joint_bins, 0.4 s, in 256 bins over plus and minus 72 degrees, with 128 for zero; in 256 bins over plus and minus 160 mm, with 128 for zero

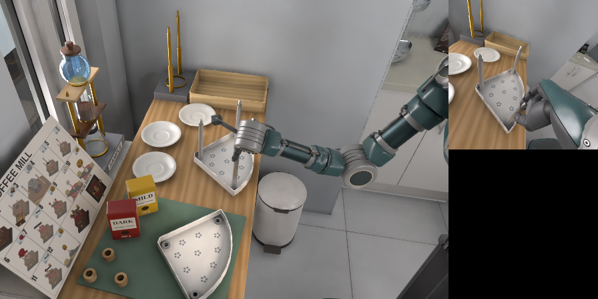R joints 26 -2 -4 86 -43 -112 105, 555 -250 167, 24 -10 -97, -38 -93 0, 9, tips 17 29 124, 16 62 125, 7 45 63, -10 43 56, -22 41 51. Torso joints 894. Base. Camera 603 607 993, 0 -73 -69, -100 -4 5

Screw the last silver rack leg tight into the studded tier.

109 158 121 157 178 162 79 31 126 127 128 127 130 128 128 128 133 128 127 132 127 127 131 128 128 128 128
